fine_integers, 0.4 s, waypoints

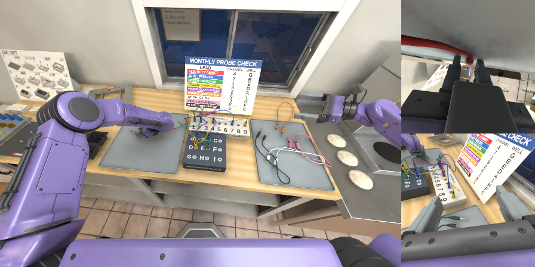R 566 -413 224, 52 81 -28, 85 -46 25, 94. L 594 330 22, 19 80 -57, -97 23 0, 27. Base. Head 0 52. Camera 126 0 595, 62 0 -78, 0 -100 0
56581,-41327,22395,-17925,-13105,-15511,9400,59379,33000,2240,-14168,17900,7329,2717,0,0,0,-13,8993

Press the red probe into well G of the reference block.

56557,-41333,22400,-17922,-13106,-15513,9400,59392,32984,2231,-14172,17904,7317,18,-1,-1,3,-10,8970
